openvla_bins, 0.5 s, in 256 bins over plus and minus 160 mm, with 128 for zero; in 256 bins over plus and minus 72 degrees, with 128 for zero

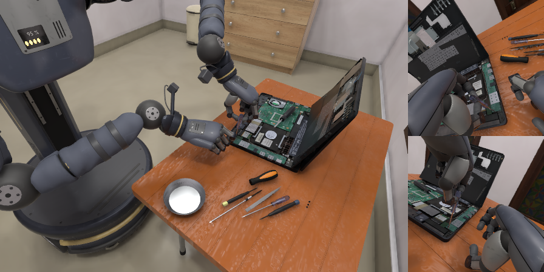R 49 22 656, 44 47 77, 88 -4 -47, 17, tips 17 25 106, 17 69 107, 6 44 74, -10 40 66, -21 40 59. L 110 -44 670, -1 76 65, -95 -21 24, 1, tips 19 -34 107, 19 -55 109, 6 -45 63, -10 -43 56, -22 -42 51. Camera 1003, 3 -74 -68

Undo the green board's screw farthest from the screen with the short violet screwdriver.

128 128 128 128 128 128 46 128 128 128 128 128 128 128 128 128 128 128 128 128 128 128 127 127 129 131 74 78 0 128 128 128 128 128 128 128 128 128 128 128 128 128 128 128
